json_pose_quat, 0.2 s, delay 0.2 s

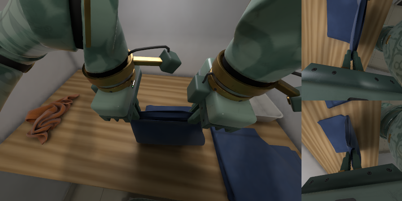R 354 -73 1043, 18 11 -98, -98 1 -18, 8. L 352 67 1038, 16 -11 -98, -99 1 -17, 8. Base. Head 7 47. Camera 197 10 1258, 67 8 -74, 12 -99 0
{"right": {"position": [0.354, -0.073, 1.043], "rotation": [0.103, -0.702, 0.704, -0.025], "gripper": 0.008}, "left": {"position": [0.352, 0.067, 1.038], "rotation": [0.020, -0.697, 0.710, -0.098], "gripper": 0.008}, "base": [0.000, 0.000, 0.000], "head": [0.120, 0.828]}

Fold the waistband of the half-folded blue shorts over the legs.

{"right": {"position": [0.353, -0.074, 1.043], "rotation": [0.103, -0.702, 0.705, -0.026], "gripper": 0.006}, "left": {"position": [0.350, 0.068, 1.039], "rotation": [0.022, -0.697, 0.711, -0.097], "gripper": 0.005}}
